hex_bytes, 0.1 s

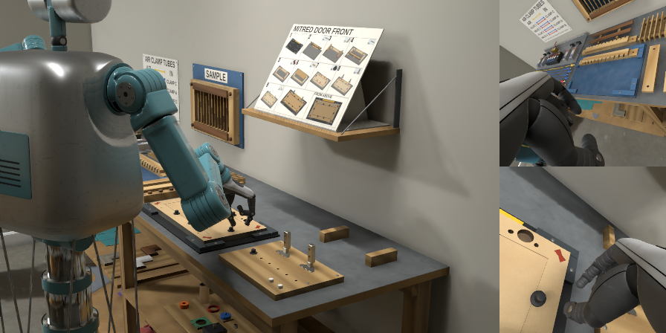R -28 610 1714, -1 100 1, 97 0 23, 13, tips 15 27 124, 15 67 125, 6 43 73. L -616 340 2057, 0 100 0, -17 0 -99, 21, tips 16 -22 106, 17 -72 108, 7 -44 74. Base. Camera 656, 0 25 97, 100 0 0

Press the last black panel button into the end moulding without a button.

6B882680880780089BDD4800800800800800800800800800800800800800800800C88800800800800800800800800800800800800
